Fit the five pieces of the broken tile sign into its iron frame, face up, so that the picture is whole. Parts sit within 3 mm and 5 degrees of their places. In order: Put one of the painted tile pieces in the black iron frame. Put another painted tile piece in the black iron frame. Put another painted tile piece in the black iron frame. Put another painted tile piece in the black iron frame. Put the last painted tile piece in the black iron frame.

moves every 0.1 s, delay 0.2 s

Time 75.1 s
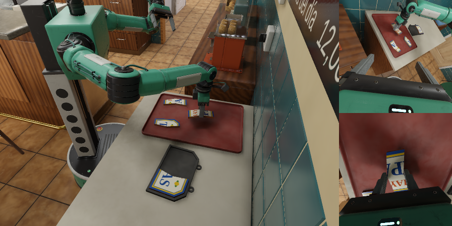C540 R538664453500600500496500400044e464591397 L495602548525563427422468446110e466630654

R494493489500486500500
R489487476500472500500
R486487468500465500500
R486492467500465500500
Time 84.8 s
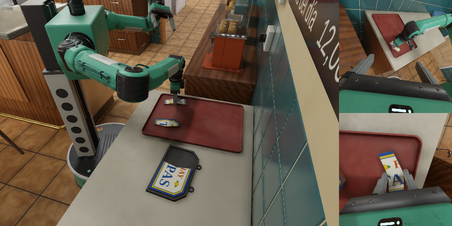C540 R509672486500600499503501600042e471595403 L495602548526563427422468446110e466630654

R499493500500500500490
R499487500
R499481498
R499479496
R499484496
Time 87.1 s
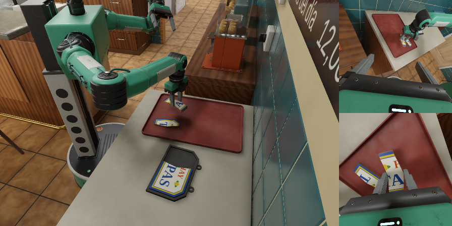C540 R509660462501600500575500566042e453592388 L495602548525563427422468446110e466630654

R500498467500535500500e480503489
R500498468500534500500
R500498468499535500500
R500499467499535500500
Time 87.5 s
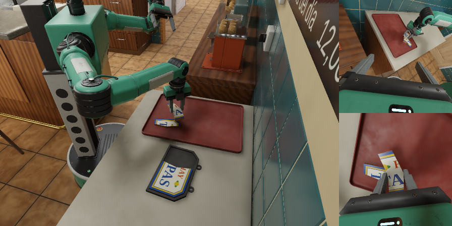C540 R510660448500600500598500522042e443594382 L495602548525563427422468446110e466630654

R500499467500534500500
R500499468500534500500
R500499468500534500500
R500500468499534500500
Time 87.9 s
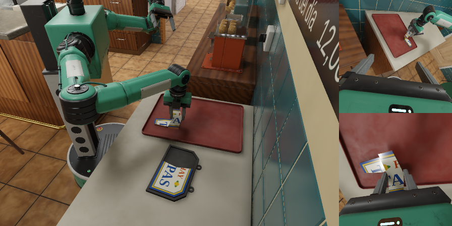C540 R510660434500600500596500471042e434596378 L495602548525563427422468446110e466630654

R500501467499534500500
R500501467500534500500
R500501467500535499500
R500500468499535499500e489500498
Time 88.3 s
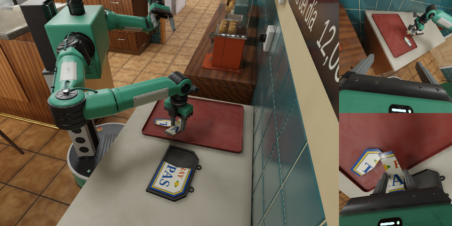C540 R511661420500600500570500429042e427598375 L495602548525563427422468446110e466630654

R500501468499535500500e491499498
R500501468500534500500
R500503467500534500500
R500503467500534500500
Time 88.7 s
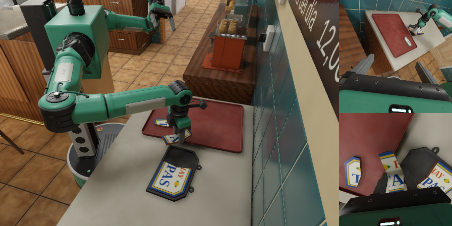C540 R511662406500600500526500404042e422599374 L495602548525563427422468446110e466631654

R500504468499534500500
R500507471499534500500
R499510474499531499500
R499507484500519499500
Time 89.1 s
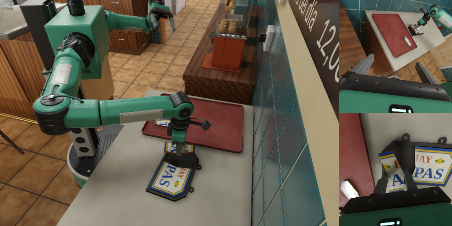C540 R511664392500600500476500403042e419600373 L495602548526563427422468446110e466631654

R499501494500507500500
hold
hold
hold
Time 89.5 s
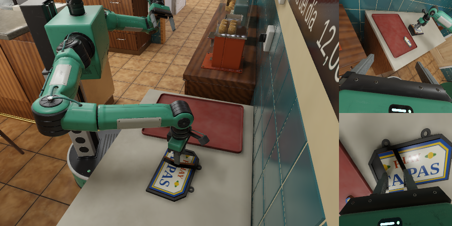C540 R512666388501600500460500408042e418601373 L495602548526563427422468446110e466631654

hold
hold
R499498502
hold
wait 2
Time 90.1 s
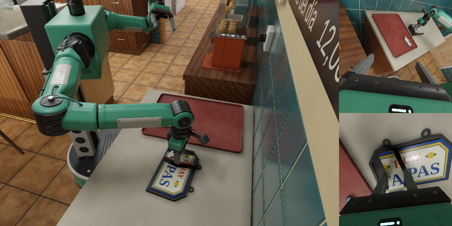C540 R512666388501600500460500408042e418601373 L495602548525563427422468446110e466631654

R496503498500500501500
R494508495501500503500
R495509495501501504500
R498507498501500503500
R500503500
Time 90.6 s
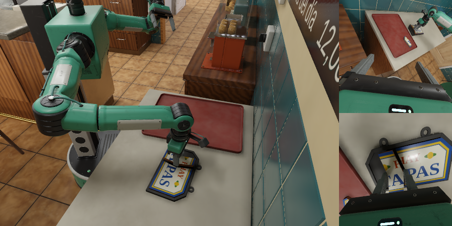C540 R510669386497600501460500408042e419601373 L495602548526563427422468446110e466631654

R501500500499500500500
R500500500496500498500
R498501500493500497500
R498500500494500498500
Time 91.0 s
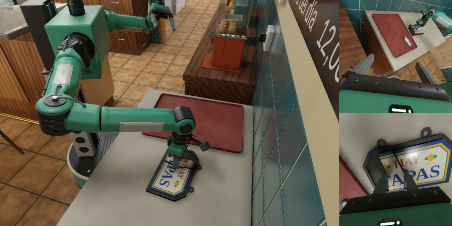C540 R511671386497600499460498408042e420601374 L495602548525563427422468446110e466631654

R498499501497500499500
R499499501499500500500
hold
hold
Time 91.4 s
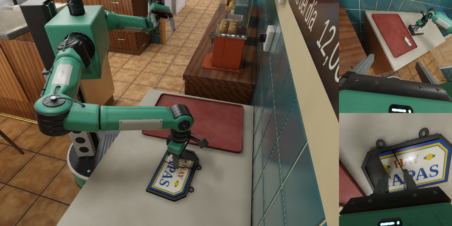C540 R511671386498600494460494409042e419601373 L495602548526563427422468446110e466631654

R499499501499500500514
R499499500499500500508
hold
R499499501
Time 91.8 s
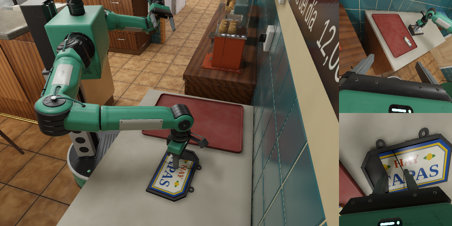C540 R511671386498600493460493409055e419601373 L495602548525563427422468446110e466631654

hold
hold
R499493501
R499487502500499499500
R497478510500498497500
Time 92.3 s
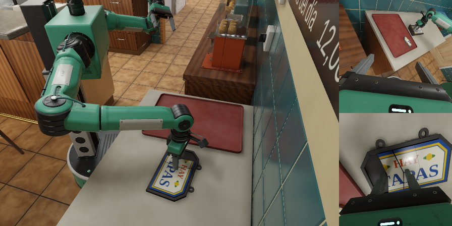C540 R510671386498600493460493409050e419601373 L495602548525563427422468446110e466631654

R493472520499496495528
R490473531499494493500
R487478540499493493500
R486483546499492493500
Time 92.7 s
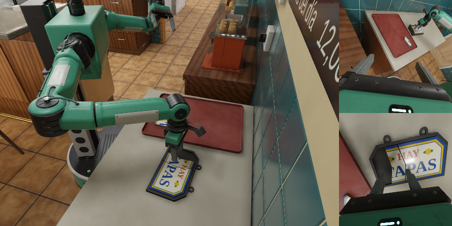C540 R508661393505600492465494407074e414601372 L495602548525563427422468446110e466631654

R485487548499492492500
R484491549500493492500
R485493549500493492500
R485495549500492492500
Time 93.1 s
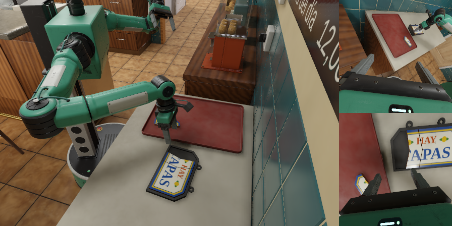C540 R502656412518598491475496403078e410602372 L495602548525563427422468446110e466631654

R485498549500492493500
R485501550501492493500
R486505548501492492500
R490510540501493493500
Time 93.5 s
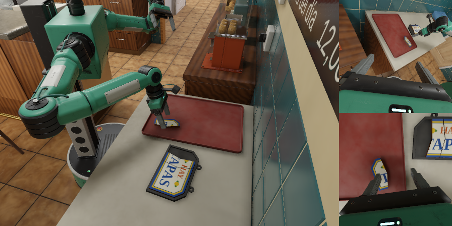C540 R497655432529595493485498401078e411602372 L495602548525563427422468446110e466631654

R493515530501495495500e514497502
R496511517501497497500e509497501
Re503497501 Le500500500
hold
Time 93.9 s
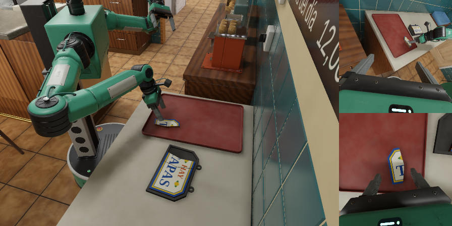C540 R494661445537593497493499400078e416601373 L495602548526563427422468446110e466630654

hold
hold
hold
hold
R505506498500500500485
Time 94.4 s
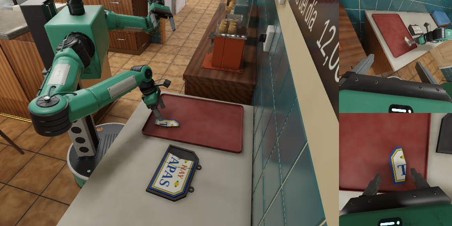C540 R494661445537593497493500400078e416601373 L495602548525563427422468446110e466630654

R511514495
R513518494
R512518495
R508516497500499499500
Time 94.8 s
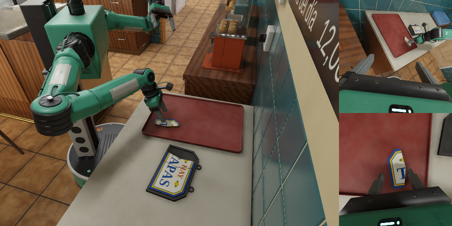C540 R498666443537593497493500400063e418601373 L495602548526563427422468446110e466630654

R504514499
R501507500
hold
hold
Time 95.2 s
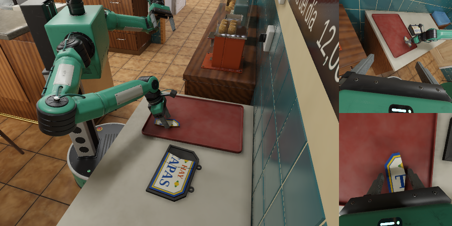C540 R500672442538593498494500400063e420601374 L495602548526563427422468446110e466630654

hold
R499499500500500500460
R499499500500500500460
R499499501500500500460
R499499501500500500490
R499496501500500500490
